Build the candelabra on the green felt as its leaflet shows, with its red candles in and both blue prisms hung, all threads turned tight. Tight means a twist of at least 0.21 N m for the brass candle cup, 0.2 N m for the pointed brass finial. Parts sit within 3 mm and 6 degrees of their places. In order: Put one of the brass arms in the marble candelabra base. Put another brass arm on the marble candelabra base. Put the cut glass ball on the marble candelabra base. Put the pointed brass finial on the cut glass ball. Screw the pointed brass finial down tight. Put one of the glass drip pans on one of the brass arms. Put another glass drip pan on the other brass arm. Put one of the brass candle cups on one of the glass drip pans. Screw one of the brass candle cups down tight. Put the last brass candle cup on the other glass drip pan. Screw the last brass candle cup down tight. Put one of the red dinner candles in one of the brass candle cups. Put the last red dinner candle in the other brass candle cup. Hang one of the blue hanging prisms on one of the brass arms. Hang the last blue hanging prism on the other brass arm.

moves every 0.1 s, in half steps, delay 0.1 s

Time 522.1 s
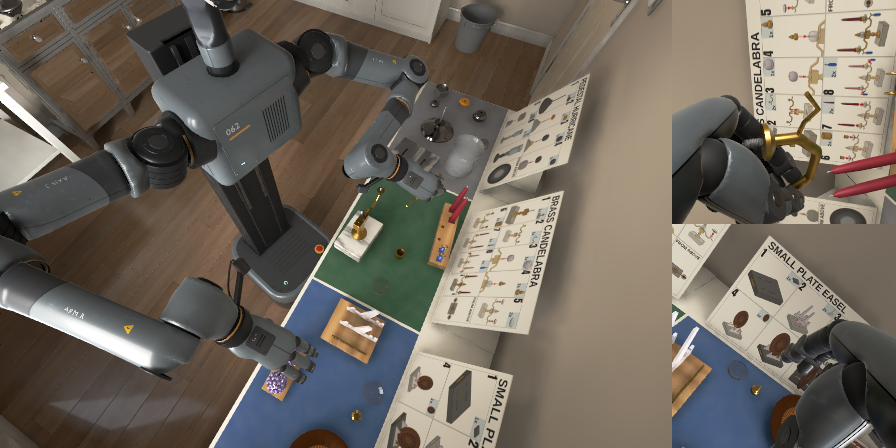C563 R469665269499600500589501455096t517487622i529606623m506607625r482607621e363605299 L559679371557563553431502572003t517466624i524447625m506446624r486457556e546655447

L482500490499492502500e523386457
L479498489499492502500e511420455
Re499500502 L464500478499492502500e503418432
L446504468501490503500e492404401
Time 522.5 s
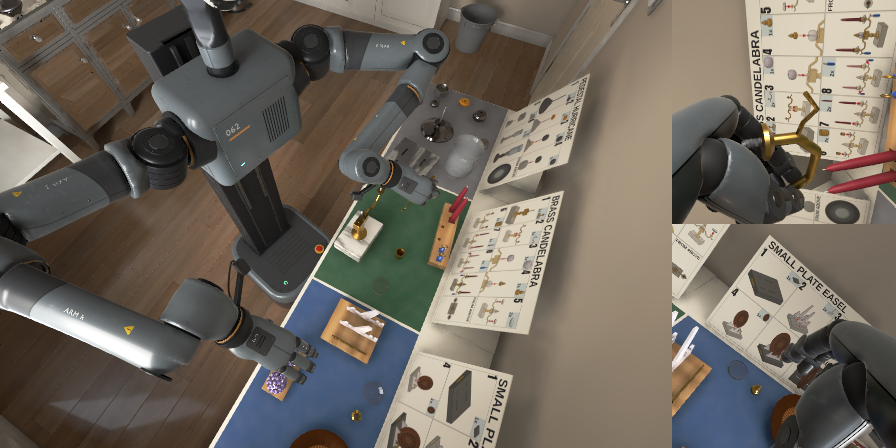C563 R469666269499600500589501455096t517487622i529606623m506607625r482607621e363605299 L554679369553563556426502567003t517466624i524447625m506446624r486457556e552630437

L436504462499486502500e480410389
L423510461500488500500e465430383
L412518462500490500500e456452383
L406528471e444462387
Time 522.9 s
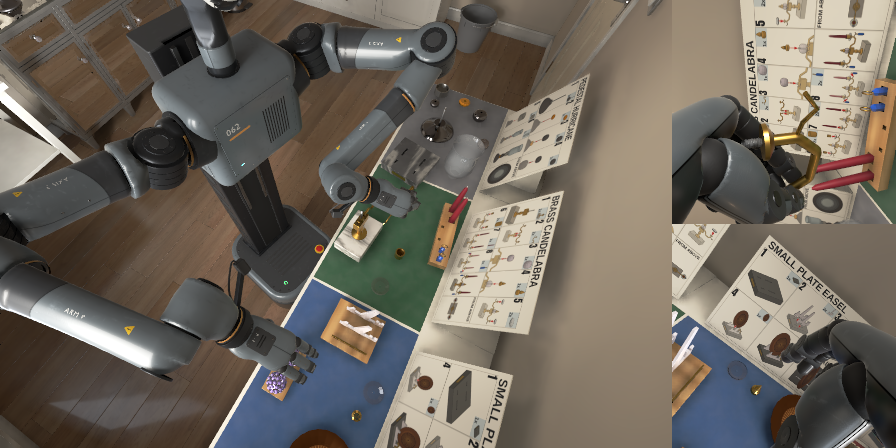C563 R469666269499600501589501455096t517487622i529606623m506607625r482607621e363605299 L539681361548563561420502560003t517466624i524447625m506446624r486457556e548612414

L405536477499498502500e435470394
L410538481e428474404
L416538482e421476414
L430538485e424482428
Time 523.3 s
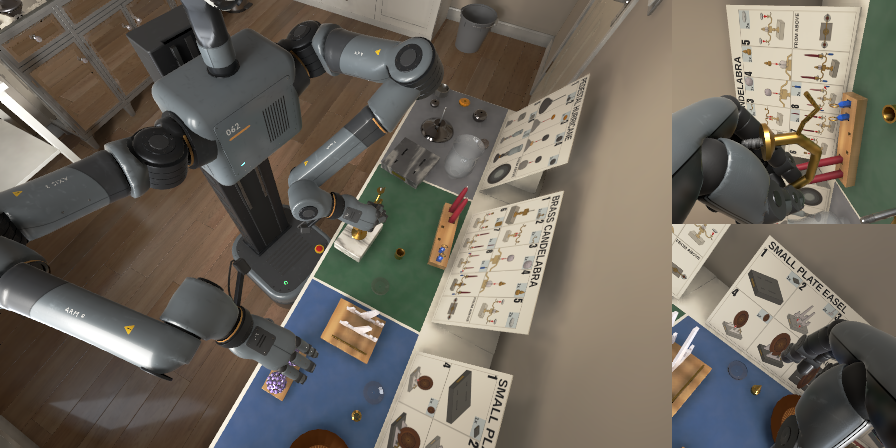C563 R469666269499600500589501455096t517487622i529606623m506607625r482607621e363605299 L519689355546564562419502559003t517466624i524447625m506446624r486457556e534605390

L446540490e431488442
L466540494e442492458
L480540496e455504468
L488538497e473516477
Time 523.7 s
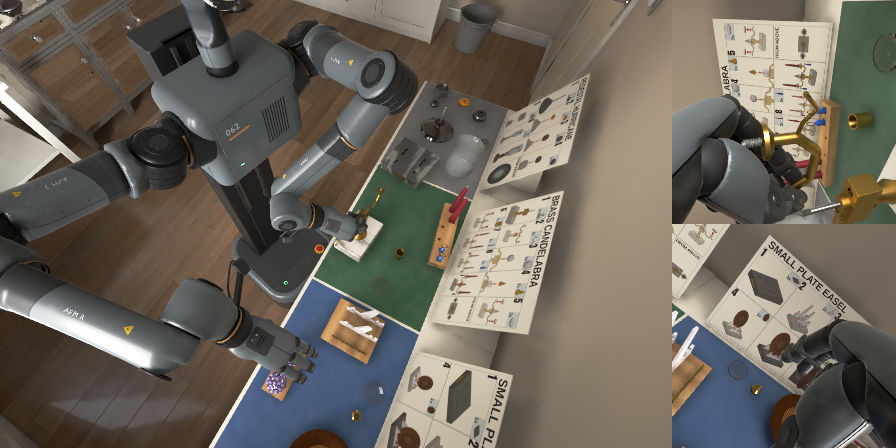C563 R469666269499600501589501455096t517487622i529606623m506607625r482607621e363605299 L509698353546564562419502559003t517466624i524447625m506446624r486457556e519602377

L492538499500500500500e486524483
L496536500e492524488
L500530500
L500516500
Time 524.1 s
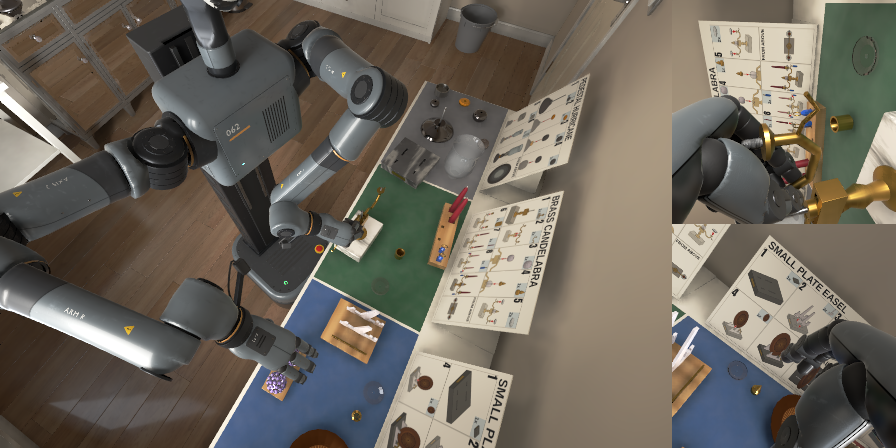C563 R469666269499600501589501455096t517487622i529606623m506607625r482607621e363605299 L507706353546564562419502558003t517466624i524447625m506446624r486457556e514607373

hold
hold
L500500500499498502500
L501502498497496501500
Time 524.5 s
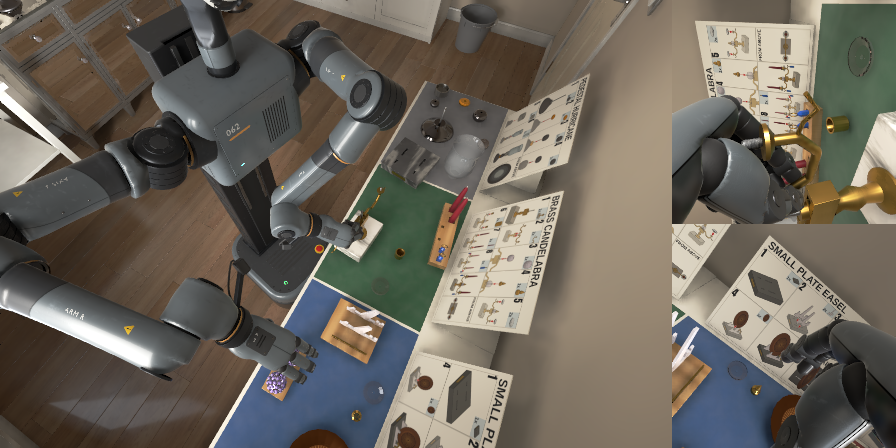C563 R469666269499600500589501455096t517487622i529606623m506607625r482607621e363605299 L507707353546564562419502558003t517466624i524447625m506446624r486457556e514608372

L502502496497494501500
L503502497497494501500
L503502499497496501500
L502502501497496501500
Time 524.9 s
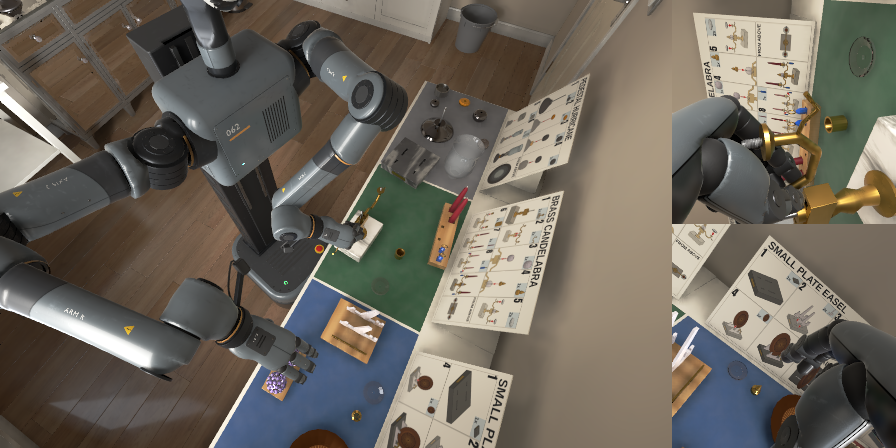C563 R469666269499600501589501455096t517487622i529606623m506607625r482607621e363605299 L508708352543565562416502555003t517466624i524447625m506446624r486457556e515609372

hold
L500500500
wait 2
L498500499
L498502499
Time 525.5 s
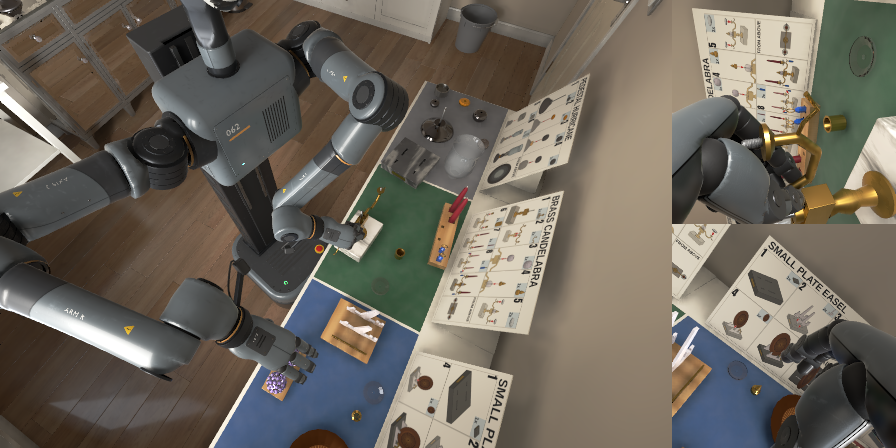C563 R469666269499600501589501455096t517487622i529606623m506607625r482607621e363605299 L508708352542566563416502554003t517466624i524447625m506446624r486457556e515609372

L500504500
L500504500
L500506500
L500506500
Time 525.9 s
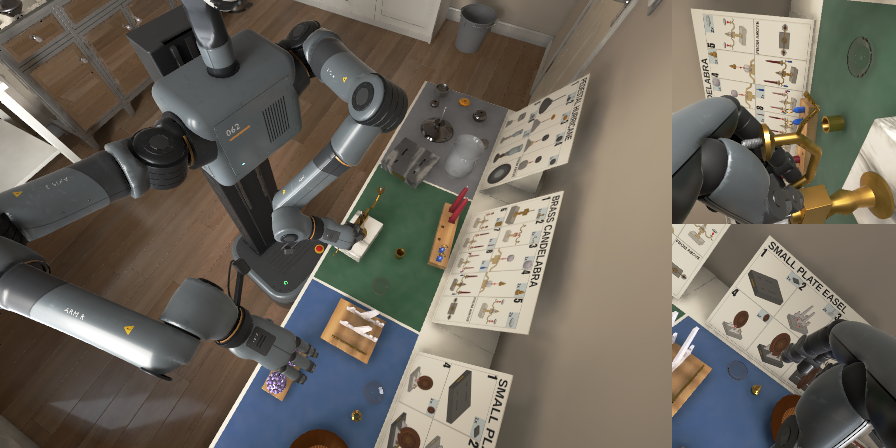C563 R469666269499600501589501455096t517487622i529606623m506607625r482607621e363605299 L507709352542566563416502554003t517466624i524447625m506446624r486457556e515610372

hold
hold
hold
hold
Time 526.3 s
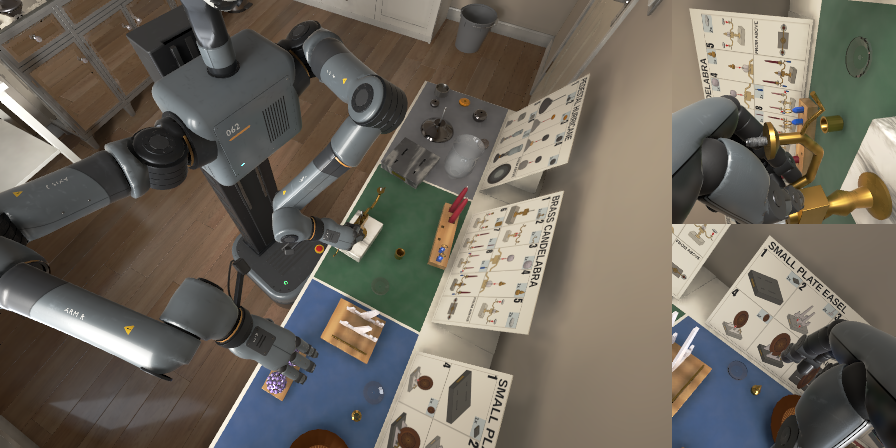C563 R469666269499600500589501455096t517487622i529606623m506607625r482607621e363605299 L508710352542566563416502554003t517466624i524447625m506446624r486457556e515611372

hold
hold
L498500499
hold
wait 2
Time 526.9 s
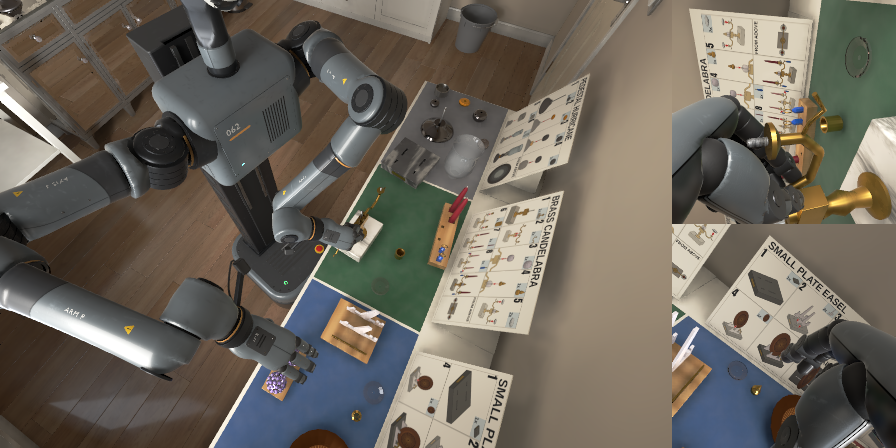C563 R469666269499600500589501455096t517487622i529606623m506607625r482607621e363605299 L507710352542566563416502554003t517466624i524447625m506446624r486457556e515611372

L500500500
L500502500
hold
L500504500
L500504500
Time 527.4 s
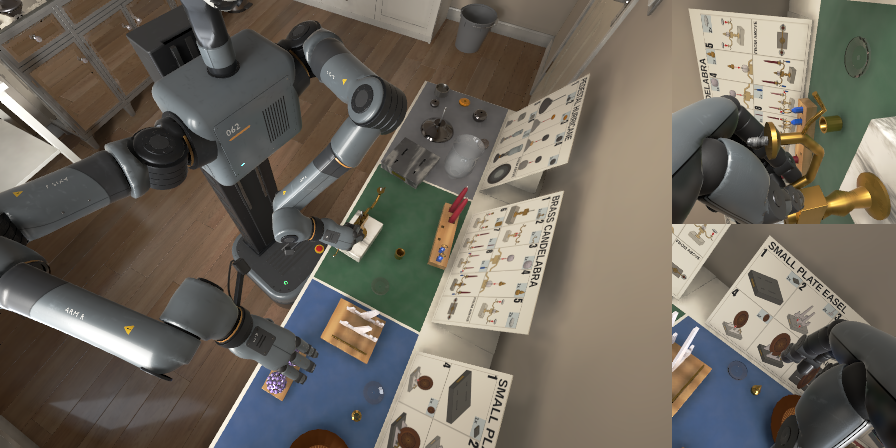C563 R469666269499600500589501455096t517487622i529606623m506607625r482607621e363605299 L507710352542566563416502554003t517466624i524447625m506446624r486457556e515611372

L500504500
hold
hold
hold
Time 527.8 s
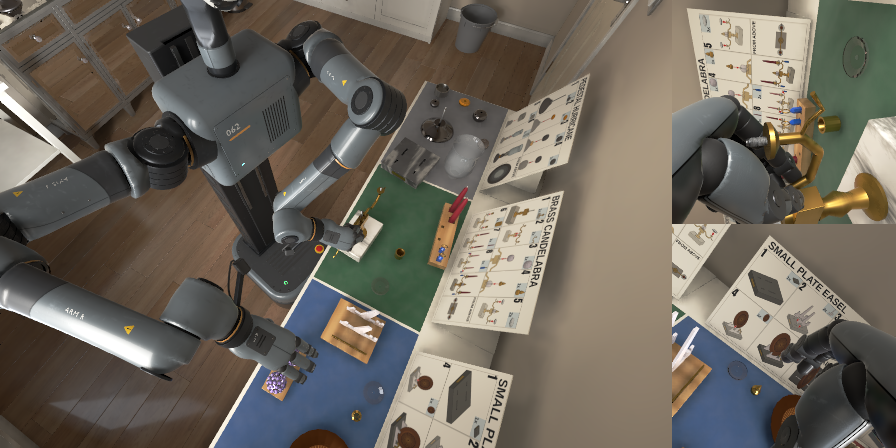C563 R469666269499600500589501455096t517487622i529606623m506607625r482607621e363605299 L508711352542566563416502554003t517466624i524447625m506446624r486457556e515612372

L500500500497500501500
hold
L498500499497500501500
L498498499497500503500
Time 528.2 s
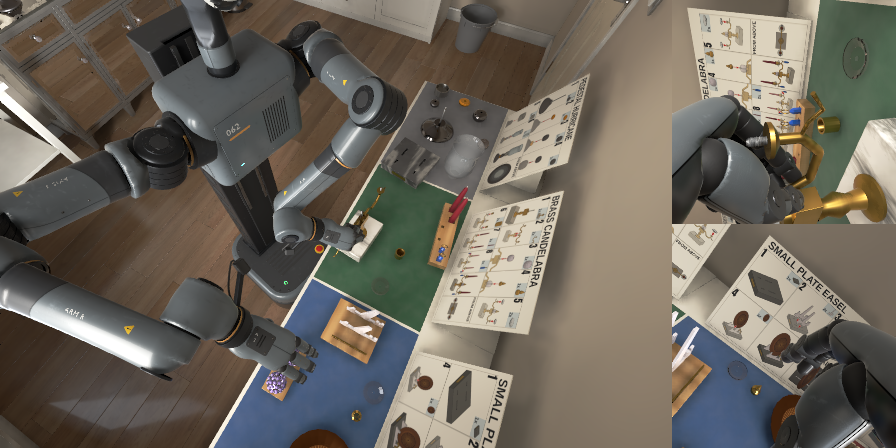C563 R469666269499600500589501455096t517487622i529606623m506607625r482607621e363605299 L508711352541567562416503554003t517466624i524447625m506446624r486457556e515612372

L500498500497500503500
L500500500497500501500
L498504499497500501500
R500500500 L498506499497500501500
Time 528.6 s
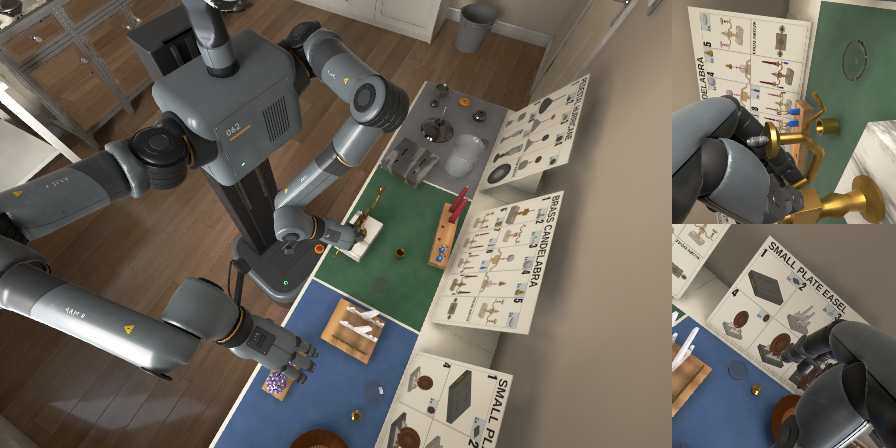C563 R469666269499600500589501455096t517487622i529606623m506607625r482607621e363605299 L508712352540569560416503554003t517466624i524447625m506446624r486457556e516611372

L500508500497500501500
L500510500497500501500
L500500500500500500500
hold
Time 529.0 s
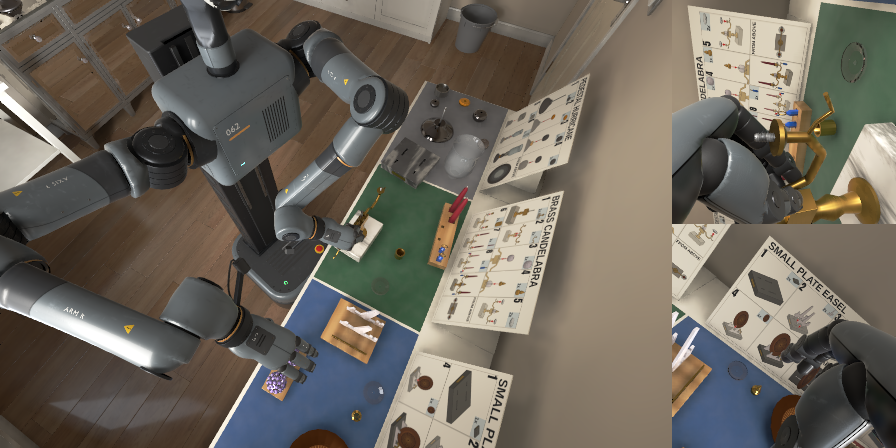C563 R469665269499600500589501455096t517487622i529606623m506607625r482607621e363605299 L508713352540570559416503554003t516466624i524447625m506446624r486457556e516612372

L500500500499500502500
hold
hold
hold
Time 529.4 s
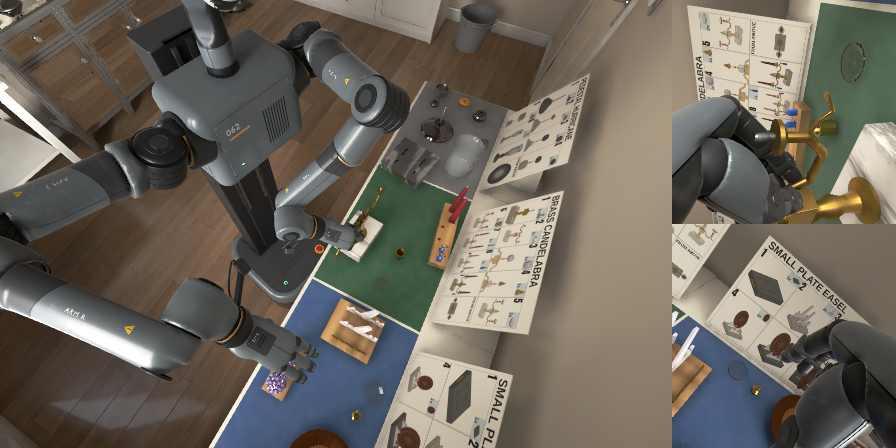C563 R469666269499600501589501455096t517487622i529606623m506607625r482607621e363605299 L508712352540570559416503554003t516466624i524447625m506446624r486457556e516611373

hold
L498500499
L498498499497500501500
hold
L500498500497500501500
L500498500497500501500
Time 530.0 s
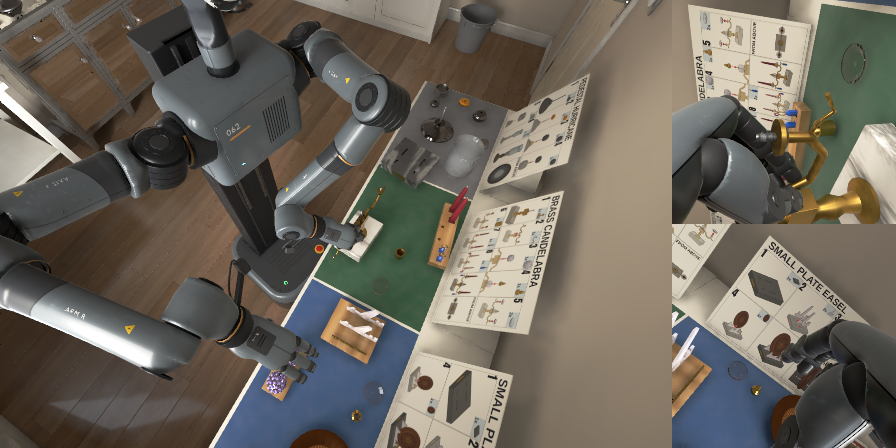C563 R469666269499600500589501455096t517487622i529606623m506607625r482607621e363605299 L507712352540571558416503553003t516466624i524447625m506446624r486457556e517611373

L500498500497500501500
L500500500497500501500
hold
L500498500497500501500
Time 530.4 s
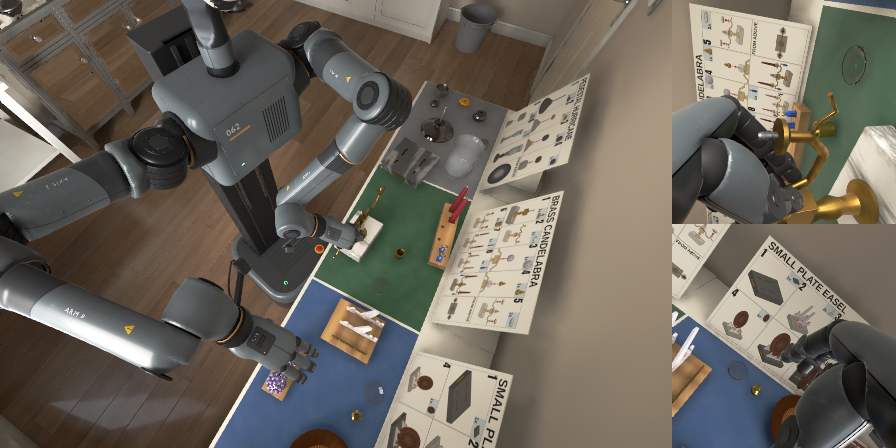C563 R469666269499600500589501455096t517487622i529606623m506607625r482607621e363605299 L508712352539572557415503553003t516466624i524447625m506446624r486457556e517610373

hold
hold
L500498500497500501500
hold
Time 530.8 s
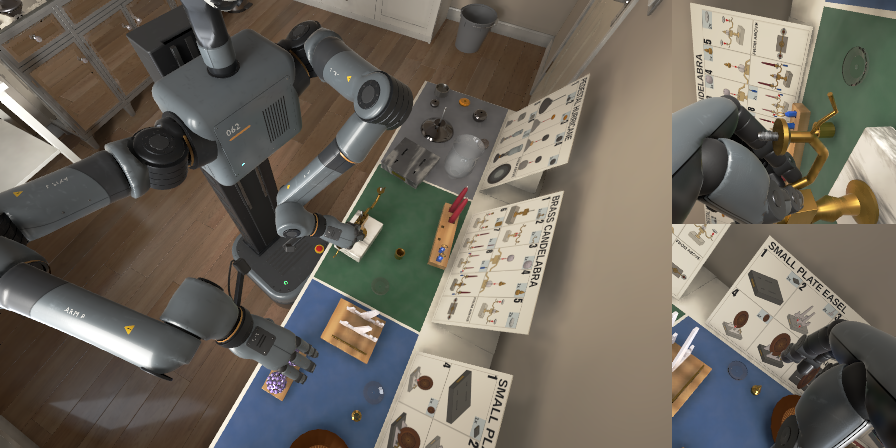C563 R469666269499600500589501455096t517487622i529606623m506607625r482607621e363605299 L508712352539573556415504553003t516466624i524447625m506446624r486457556e518610374

L500498500497500501500
hold
L500498500499500502500
L500498500498500504500
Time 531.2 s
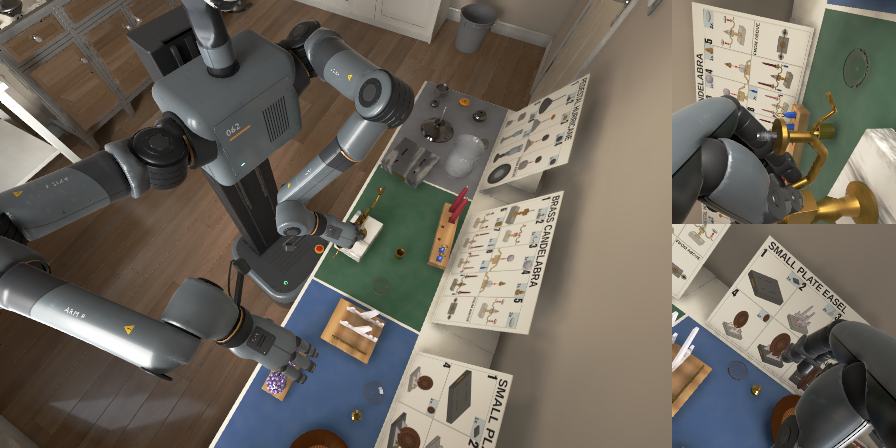C563 R469666269499600500589501455096t517487622i529606623m506607625r482607621e363605299 L508712352538574555415504553003t516466624i524447625m506446624r486457556e518610374

hold
L500498500497500501500
Lt504483494i499514494m500505499
L500498500497500501500
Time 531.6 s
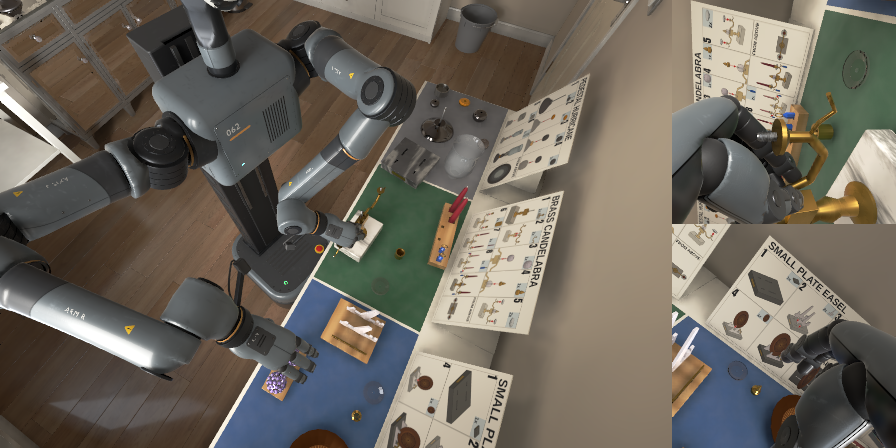C563 R469666269499600500589501455096t517487622i529606623m506607625r482607621e363605299 L508712352537576554415503553003t516466624i524447625m506446624r486457556e519609375

hold
L500500500497500501500
L500498500497500501500
L500498500497500501500
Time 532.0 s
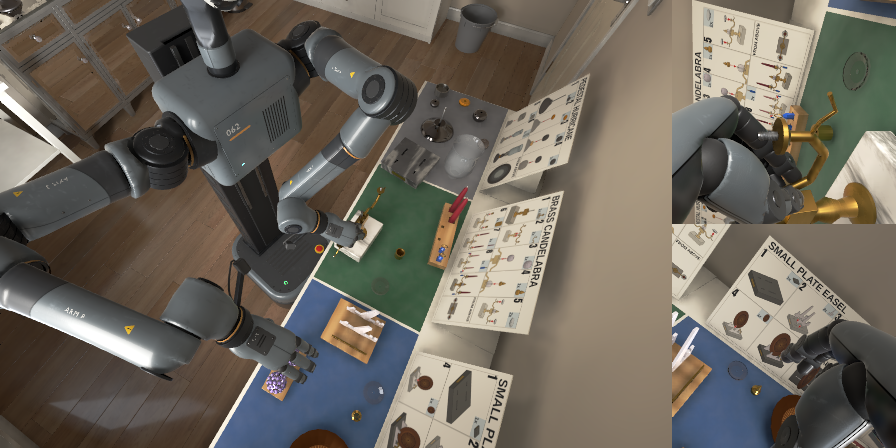C563 R469666269499600500589501455096t517487622i529606623m506607625r482607621e363605299 L508712352536577553415504553003t517466624i524447625m506446625r486457556e520609375

hold
L500500500497500501500
hold
L500502500
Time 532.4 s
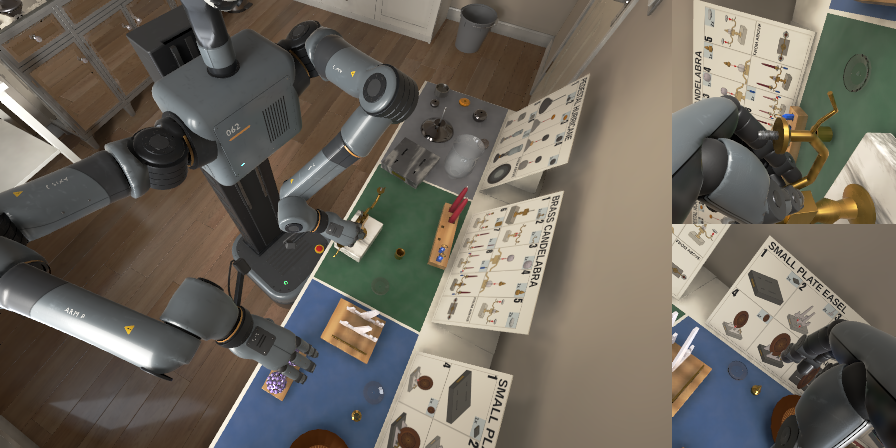C563 R469666269499600500589501455096t517487622i529606623m506607625r482607621e363605299 L508711352536578551415504553003t517466624i524447625m506446625r486457556e520608376

L500506500499500502500
L500508500
L498510499
L498510499501500498500
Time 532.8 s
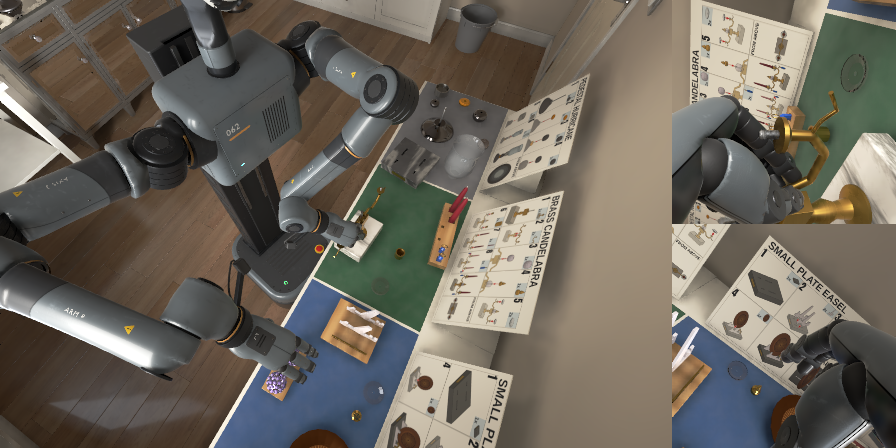C563 R469666269499600500589501455096t517487622i529606623m506607625r482607621e363605299 L508713352535578551415504553003t517466624i524447625m506446625r486457556e521609376

L498510499
L500508500
hold
hold
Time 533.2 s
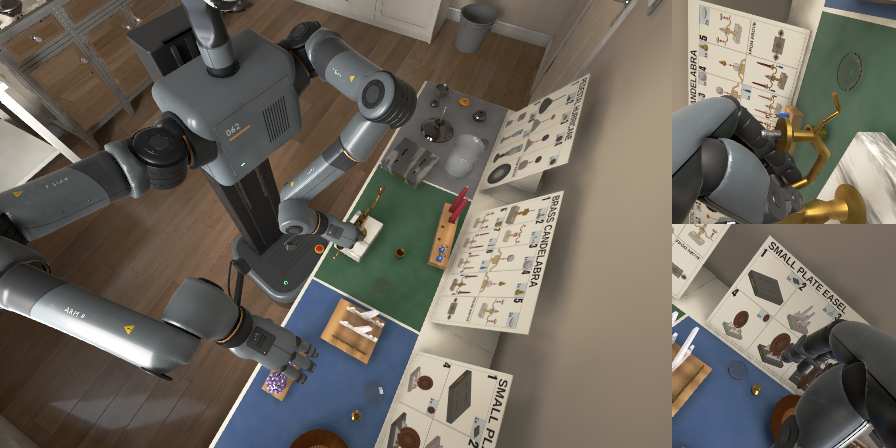C563 R469666269499600500589501455096t517487622i529606623m506607625r482607621e363605299 L508715352536578552415504553003t516466624i524447625m506446625r486457556e520611375

L500500500
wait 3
Lt504487496i499510496m500503498
Lt501496499i500504499m500501500
Lt500501500i500499500m500499500
Lt500501500i500499500m500499500
Lt500502500i500498500m500498500
Lt500502500i500498500m500497500
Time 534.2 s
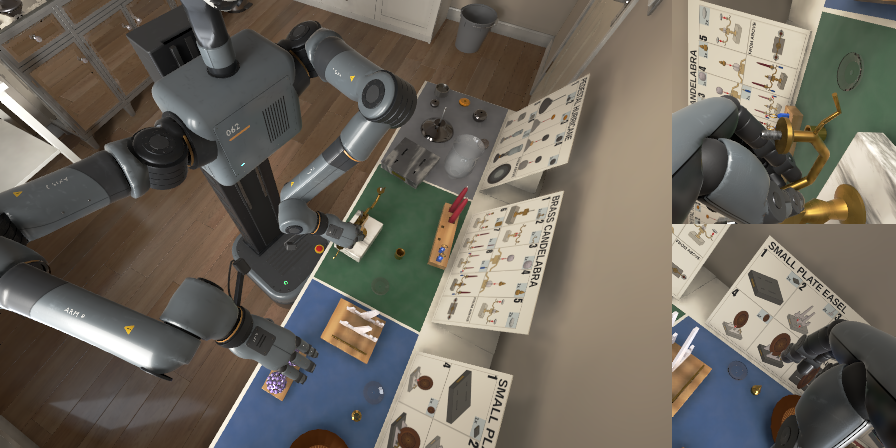C563 R469666269499600501589501455096t517487622i529606623m506607625r482607621e363605299 L508715352536578551415504553006t516468624i524445626m506445626r486457556e520611375

Lt500504500i501494500m500494500r500501502
Lt500502500i501493500r500501505
Lt501500500i500495499m500497499r500503506
Lt501497500r500502506
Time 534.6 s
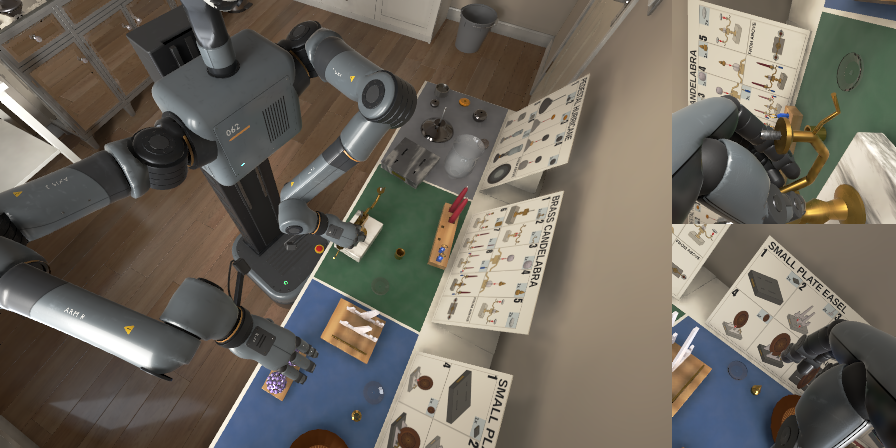C563 R469666269499600501589501455096t517487622i529606623m506607625r482607621e363605299 L508715352536578551415504553014t516471624i525440625m506440626r487458558e520611375

Lr500501505
Lt500498500r500500504
hold
hold
